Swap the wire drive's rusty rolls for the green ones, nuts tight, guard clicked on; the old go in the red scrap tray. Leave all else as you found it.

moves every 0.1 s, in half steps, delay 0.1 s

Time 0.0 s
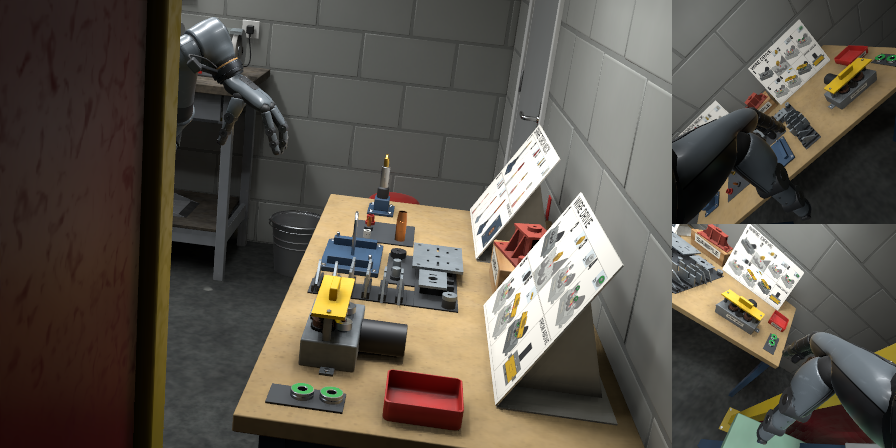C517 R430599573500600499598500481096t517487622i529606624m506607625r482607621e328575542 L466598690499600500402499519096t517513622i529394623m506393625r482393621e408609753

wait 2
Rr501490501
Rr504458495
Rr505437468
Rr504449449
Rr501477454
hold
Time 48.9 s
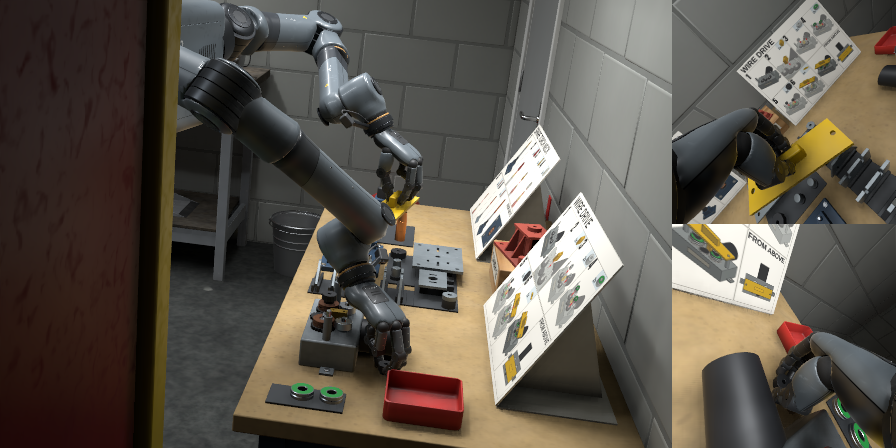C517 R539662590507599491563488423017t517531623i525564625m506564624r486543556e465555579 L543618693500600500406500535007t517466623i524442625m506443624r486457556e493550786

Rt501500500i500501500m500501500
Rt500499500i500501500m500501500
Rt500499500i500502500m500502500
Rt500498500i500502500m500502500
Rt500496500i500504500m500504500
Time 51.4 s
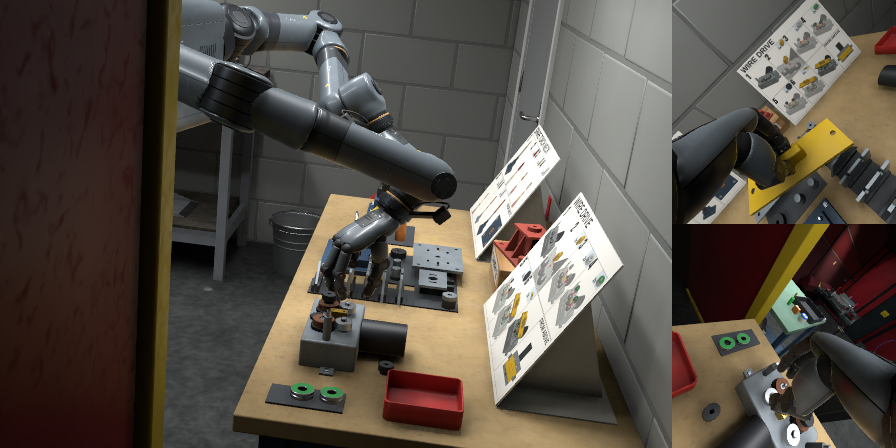C517 R522633596498600499405498469033t517522623i526571625m506572624r487540567e470556584 L543618693500600500406500535007t517466623i524442625m506443624r486457556e493550786

R460500512502606501500
R459500511502604501500
R468508509500592503500
R481520505500578503500
R493524502502554501500
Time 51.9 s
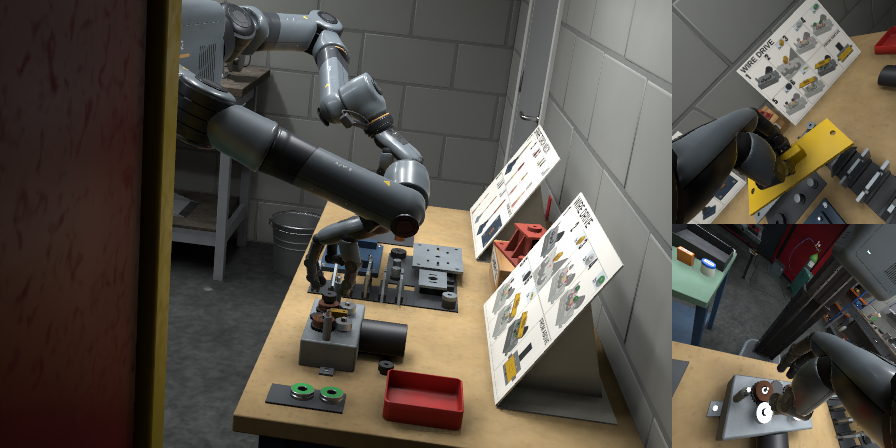C517 R512634600498600501419498558033t517522623i526571625m506572624r487540567e456561571 L543618693500600500406500535007t517466623i524442625m506443624r486457556e493550786

R497520500500534500500
R500512500500518500500
R500504500501508498500
R497502500501504498500
R497502500
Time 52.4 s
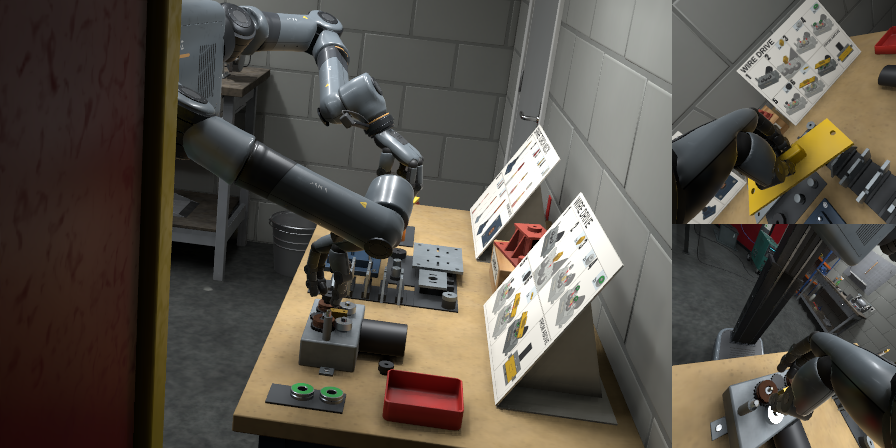C517 R511638600499600502440498580033t517522623i526571625m506572624r487540567e450564568 L543618693500600500406500535007t517466623i524442625m506443624r486457556e493550786

hold
hold
R500508500t500498500i500502499m500502500
R500518500t500496500i500505499m500504500
R498528499i500504500
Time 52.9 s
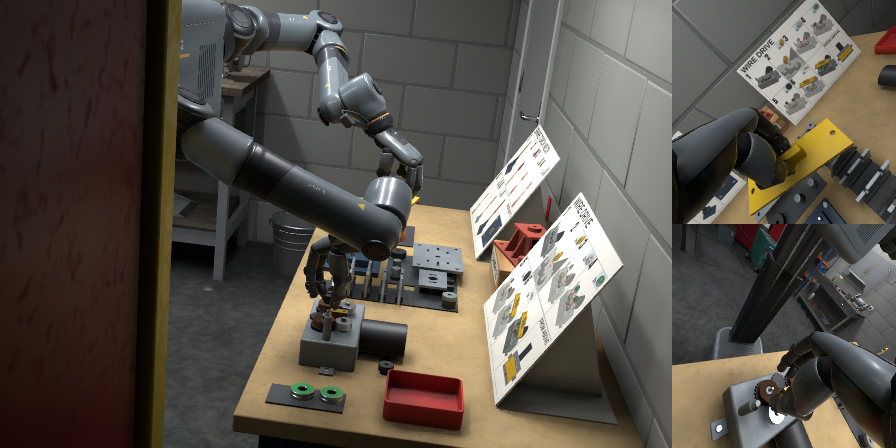C517 R511639600499600502440497580033t517522623i526571625m506572624r487540567e450564568 L543618693500600500406500535007t517466623i524442625m506443624r486457556e493550786

R498532499
R500532500
R500528500
R500522500
R499516502
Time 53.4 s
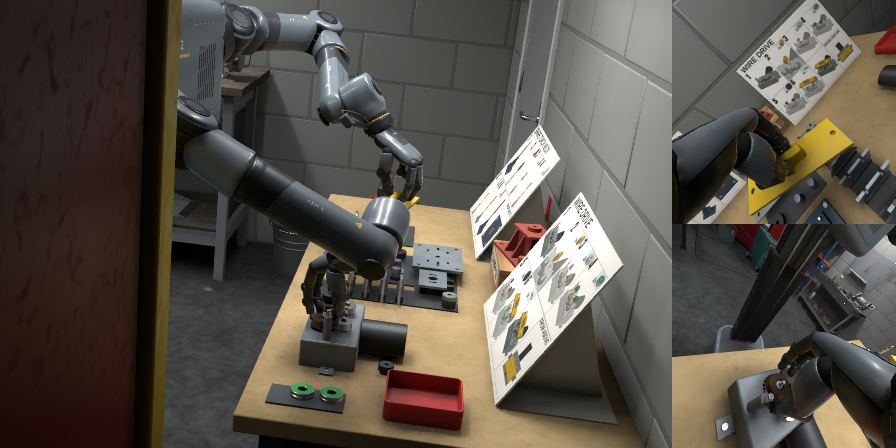C517 R511648600499600502440497580041t517518623i526575625m506576624r487540567e451568570 L543618693500600500406500535007t517466623i524442625m506443624r486457556e493550786

R499508502
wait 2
Rt500503500i500497500m500498500
Rt500505500i500495500m500495500
Ri500495500
Rt500503500i500495500m500495500
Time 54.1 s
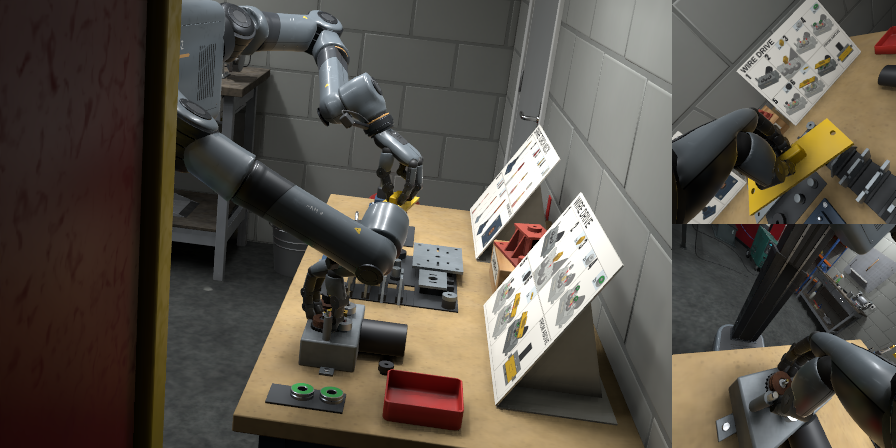C517 R511649600499600502440497580036t517521623i526573625m506573624r487540567e452569570 L543618693500600500406500535007t517466623i524442625m506443624r486457556e493550786

Rt500498500i499495500m500495500
Rt500499500i500499500m500499500
Rt500508499i500497499m500498499r500500499
Rt501516497i499493498m500494498r500500497
Rt501519496i499490498m500492497
Ri499490498m500491497r500500497 Lt507462480i498526486
Rt502518496i499489497m500490497r500500497
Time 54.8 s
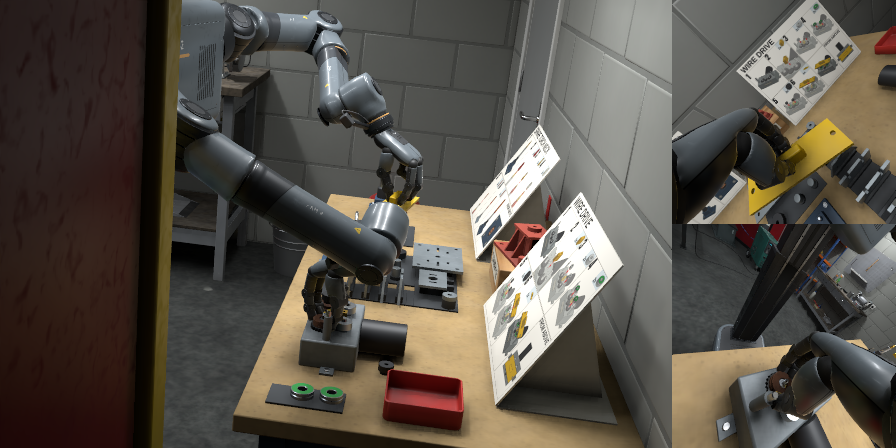C517 R511649600499600502440498580029t517524623i526569625m506569624r487540564e452569570 L543618693500600500406500535007t517466623i524442625m506443624r486457556e493550786

Ri499489497r500500497
Rr500500497
R500498500r500500497
R500492500
R500480500500498500500t502519495r500501498
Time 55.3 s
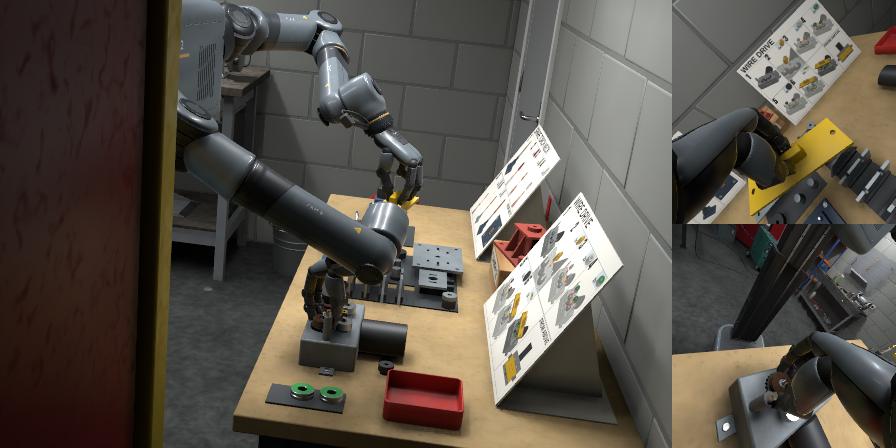C517 R511649600499600502440498580028t517524623i525568625m506569624r487540560e452569570 L543618693500600500406500535007t517466623i524443625m506443624r486457556e493550786

R500460500500490500500
R501446498500476500500
R507442490500444500500r500501499
R519448479500414500500
R536468462499402502500
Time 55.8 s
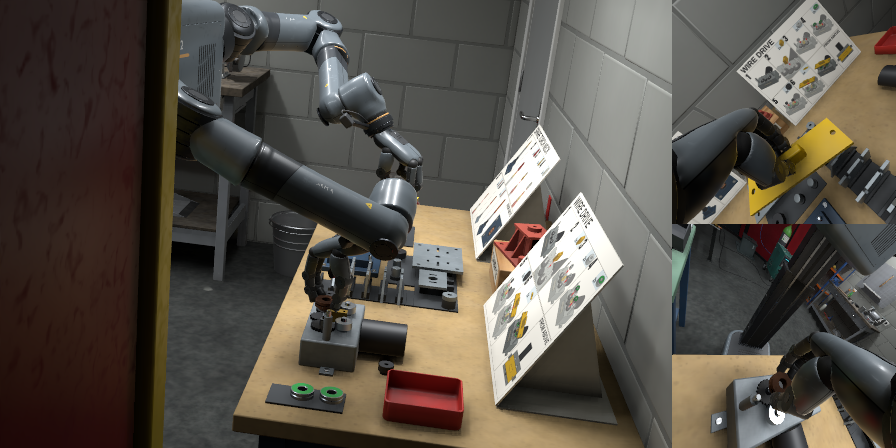C517 R511639599499600502424498565028t517524623i525568625m506569624r487541558e454563570 L543618693500600500406500535007t517466623i524443625m506443624r486457556e493550786

R551488446499400502500
R557498438500398500500
R557500435498398499500
R555500434498398499500
R555500434498398499500
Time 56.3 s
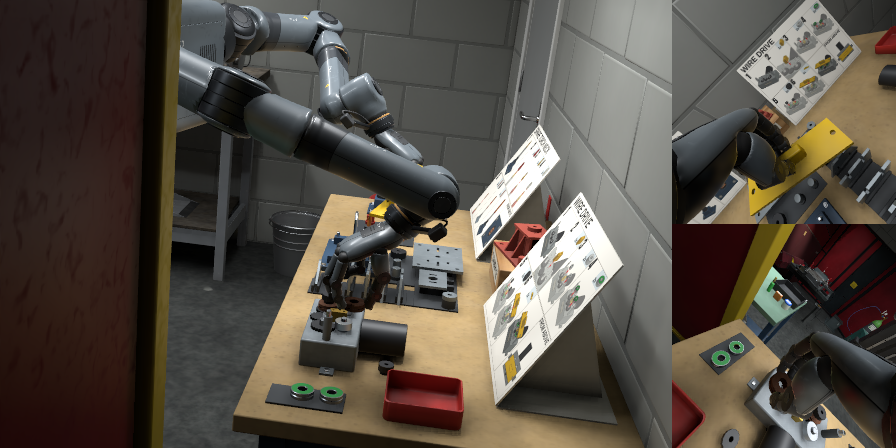C517 R523635587497600501401497489028t517524623i525568625m506569624r487542557e470557585 L543618693500600500406500535007t517466623i524443625m506443624r486457556e493550786

R557500435497398498500
R557502435497398498500
R554506436500398497500
R550514438500400497500
R538536453500410497500
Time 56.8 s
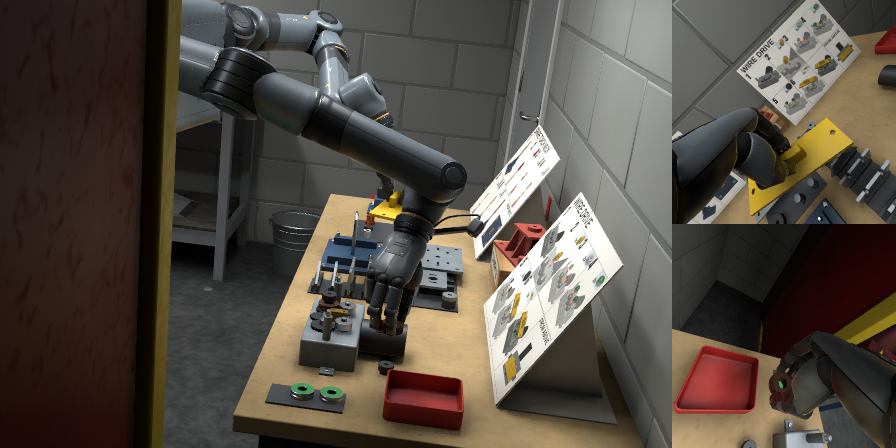C517 R539635568498600498459498409028t517524623i525568625m506569624r487542557e471550584 L543618693500600500406500535007t517466623i524443625m506443624r486457556e493550786

R522558474498424499500
R510562490498444499500
R502550497500462497500
R500534500500478497500
R498522499501488498500
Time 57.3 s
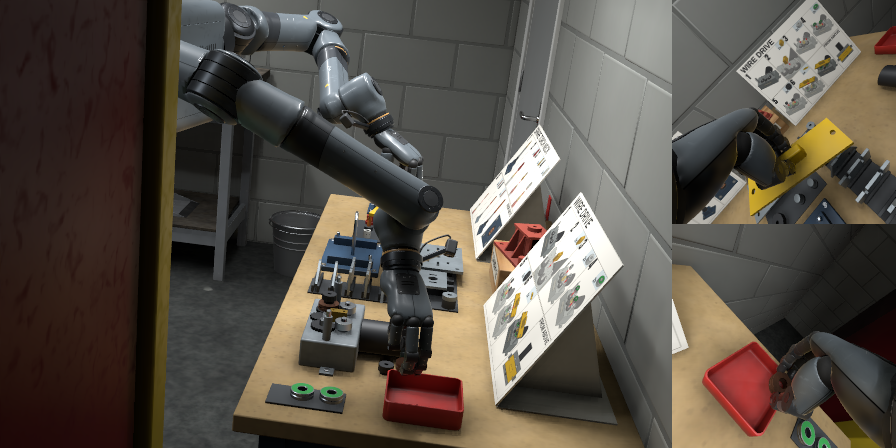C517 R545647561500600497519497402028t517524623i525568625m506569624r487542557e466552578 L543618693500600500406500535007t517466623i524443625m506443624r486457556e493550786

R499512502500494500500
hold
R500500500
hold
hold
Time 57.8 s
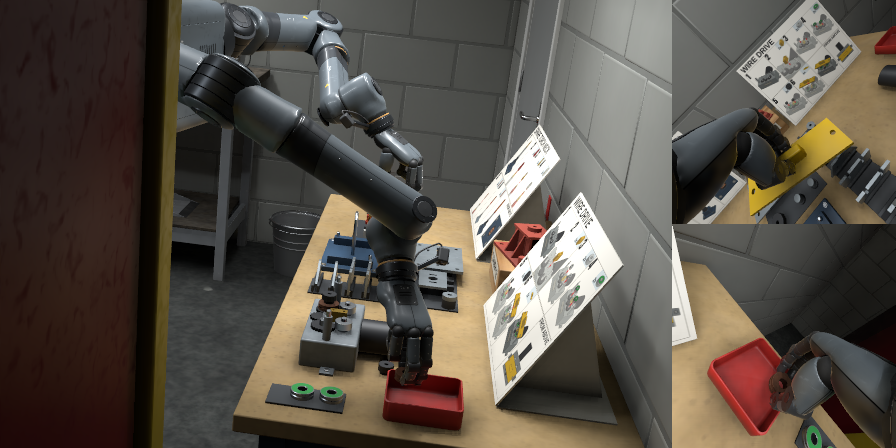C517 R545651561500600497525497403028t517524623i525568625m506569624r487542557e465553578 L543618693500600500406500535007t517466623i524443625m506443624r486457556e493550786

R502518504
R505538506
R505550506
R503546502
R500532500
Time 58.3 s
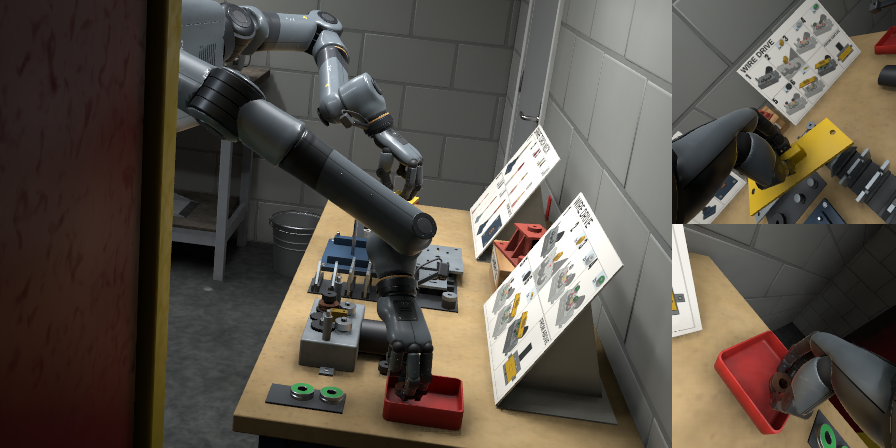C517 R546657562500600497525497403028t517524623i525568625m506569624r487542557e467558581 L543618693500600500406500535007t517466623i524443625m506443624r486457556e493550786

R500516500
R499508502501498498500
hold
R497506500500500500500
hold
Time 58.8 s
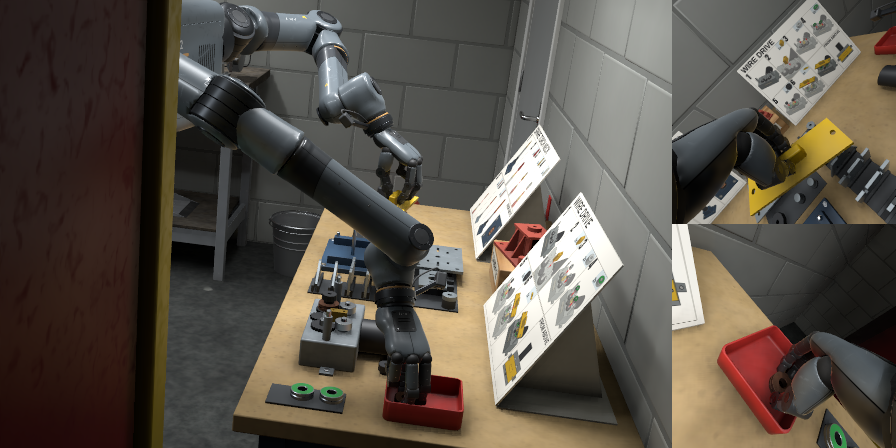C517 R546662562501600498526498403028t517524623i525569625m506569624r487542557e468562583 L543618693500600500406500535007t517466623i524443625m506443624r486457556e493550786

Rt502514497i499492498m500493498r500501499
Rt501505499i500497499m500498499r500501500
Rt500499500i500501500m500501500r500499500
Ri500501500m500501500r500499501
Rt500498500i500501500m500501500
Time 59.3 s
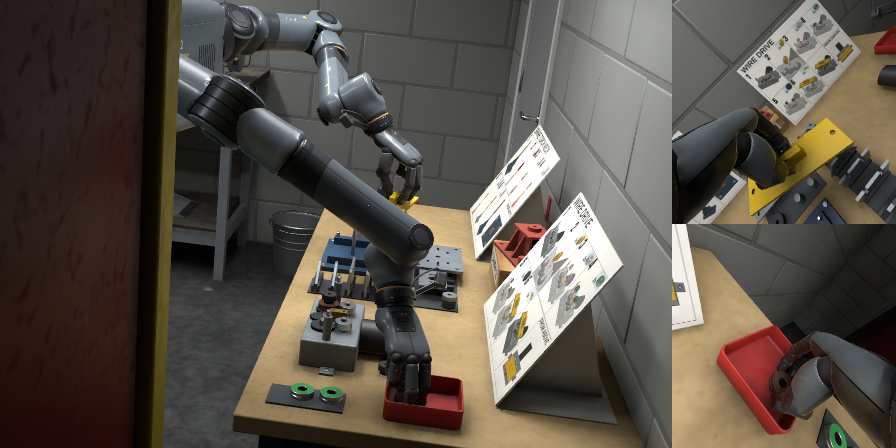C517 R546662562501600498525498403030t517523623i526570625m506570625r486543557e467561583 L543618693500600500406500535007t517466623i524443625m506443624r486457556e493550786

Rt500497500i500502500m500502500
Rt500494501i500504500m500504500r500500501
Rt500493501i500504500m500505500r500499505
Rt499492501m500503500r500499505
Rt499492501i500501500r500499506
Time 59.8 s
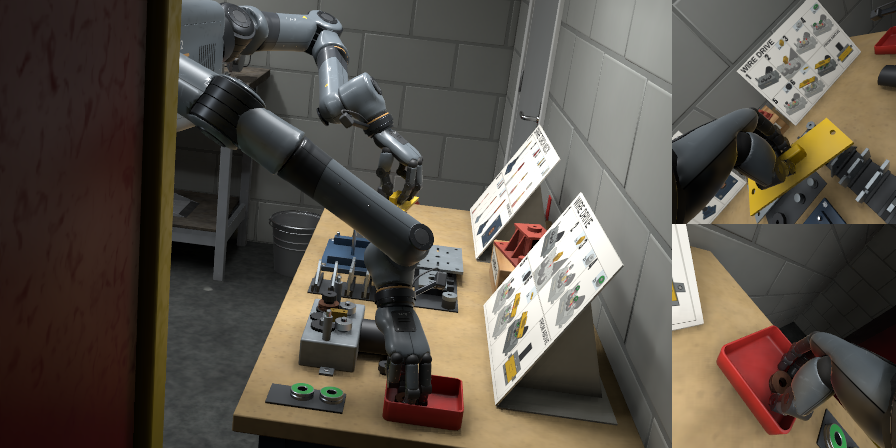C517 R546661562501600498525498403037t517521623i526575625m506574625r487541560e467561583 L543618693500600500406500535007t517466623i524443625m506443624r486457556e493550786

R499504502m500502500r500499505
R499490502t499493501 Lt505462480i498526487
R497470500499502502500t500494500r500500502
R491436498500514500500t500501500
R476416499500526500500t501504500m500499500e488434476
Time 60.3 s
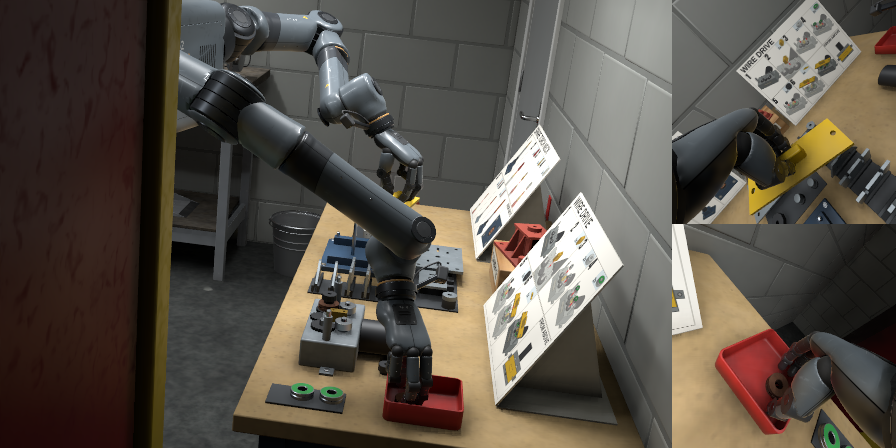C517 R546657562500600497524497403046t516513624i526576625m506576625r487540566e467559582 L543618693500600500406500535007t517466623i524443625m506443624r486457556e493550786

R438434496500542500500t500505500
R401472495500556503500
R383496492500562503500
R390504489500558503500
R420518492500546503500
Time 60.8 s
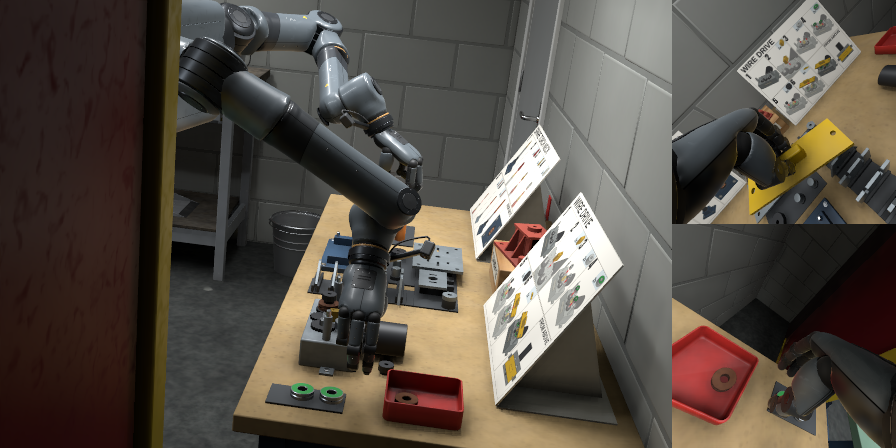C517 R525646561500600497479497402041t516518624i526576625m506575625r487540567e461547573 L543618693500600500406500535007t517466623i524443625m506443624r486457556e493550786

R458532498500532503500
R484530501500518503500
R497520500500508500500
R502510501500504500500
hold
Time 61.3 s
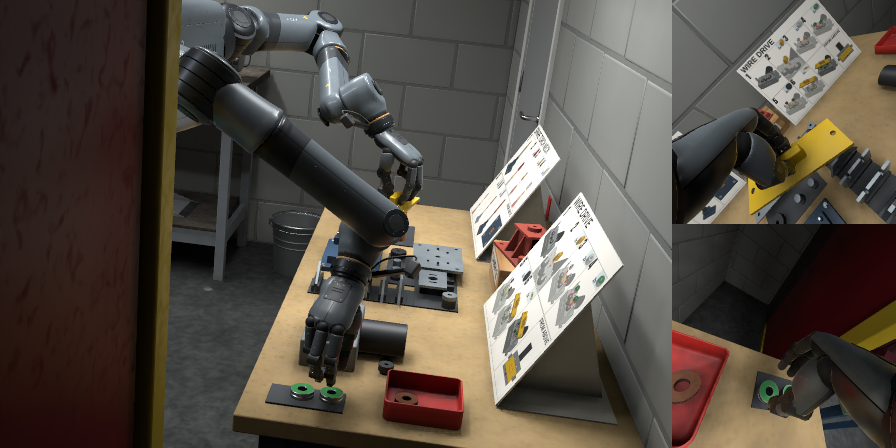C517 R517652560499600498459497409041t516518624i526576625m506575625r487540567e459550572 L543618693500600500406500535007t517466623i524443625m506443624r486457556e493550786

R497502500
hold
hold
hold
R500516500t500497500i500503500m500503500
R500534500
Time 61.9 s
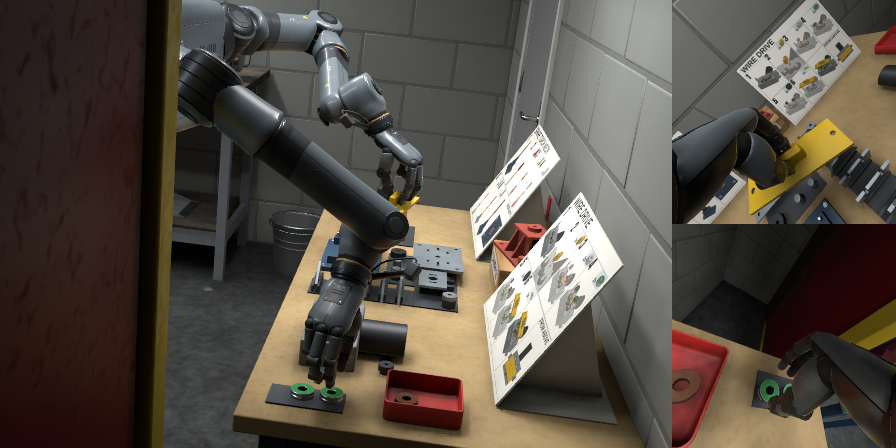C517 R517653560499600498459497409041t516518624i526576625m506575625r487540567e459551572 L543618693500600500406500535007t517466623i524443625m506443624r486457556e493550786

R499538502
R500532500
R500524500
R500516500
hold
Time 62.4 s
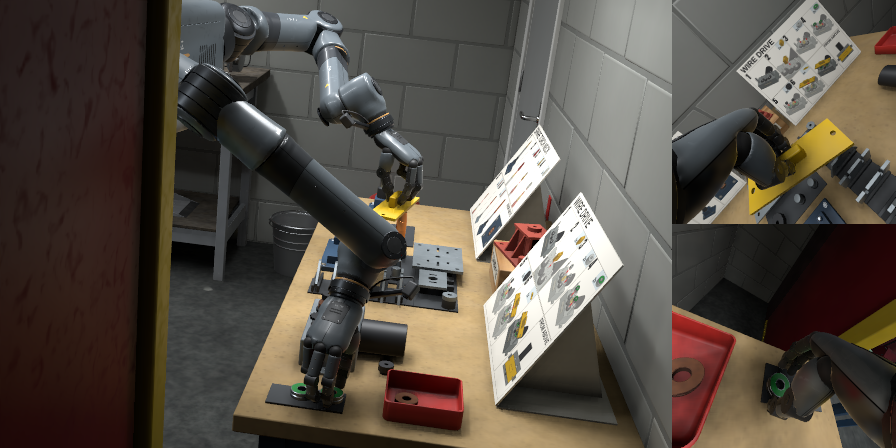C517 R517661560499600498459497409046t516515624i526578625m506578625r487540567e461557574 L543618693500600500406500535007t517466623i524443625m506443624r486457556e493550786

hold
hold
Rt500504500i500497500m500497500
Rt500507500i500495500m500495500
hold
Rt500506500i499495500m500495500
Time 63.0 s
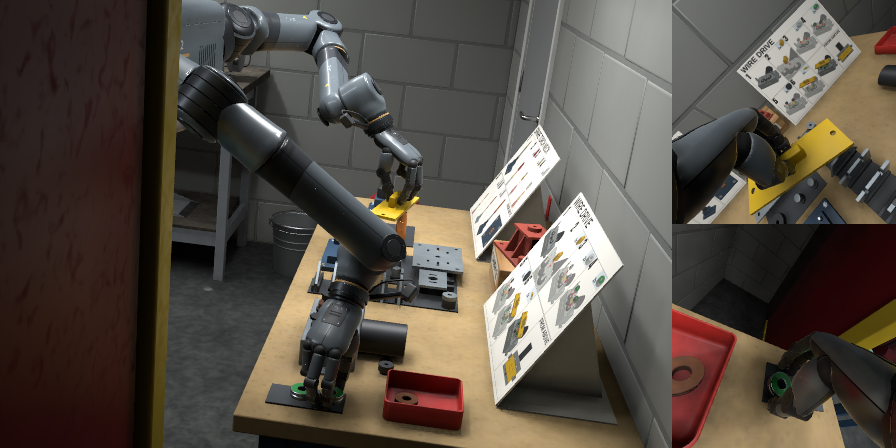C517 R516662560499600497459497409042t516518624i526578625m506576624r487540567e461557575 L543618693500600500406500535007t517466623i524443625m506443624r486457556e493550786

Rt500506499i499494499m500495500
Rt500506499i499494499m500495500
Rt501502500i499495500m500495500
Rt501503499i500499500m500499500
Rt501511498i500497500m500496499r500500498
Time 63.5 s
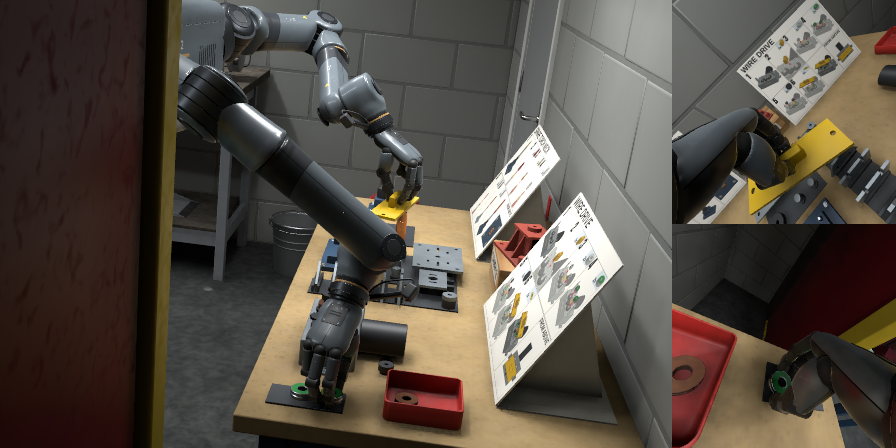C517 R517662560499600497459497409031t516523624i526571625m506570625r487540567e461557575 L543618693500600500406500535007t517466623i524443625m506443624r486457556e493550786

R500500500t502519495i500494498m500494497r500500497
R498488499t502521494i499492498m500492497
R498468499500502500500t502521494i499491498m500491497r500500497
R498430499500514500500t502520495r500500497
R499400502500528500500t502519495i499490498r500500497
